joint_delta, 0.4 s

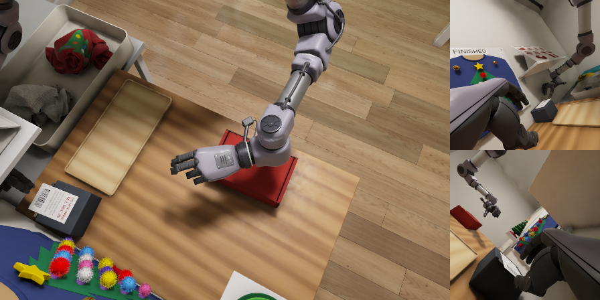R joints 17 26 64 115 -82 -104, 510 -236 102, 33 72 -61, 9 62 78, 31, tips 15 24 124, 23 70 125, 5 69 126, -11 40 66, -27 38 59. L joints -16 38 116 112 -51 -68, 379 181 161, 22 -68 -70, -41 59 -70, 51, tips 15 -14 124, 24 -80 125, 5 -80 125, -11 -40 66, -27 -38 59. Torso joints 630. Base. Camera 566 348 890, -32 -11 -94, -23 97 -3

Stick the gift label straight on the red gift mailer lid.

R536459429459490460499t500500500i500500500m500500500r500500500l500500500 L500500500500500500499t500500500i500500500m500501500r500501500l500500500 B500500500
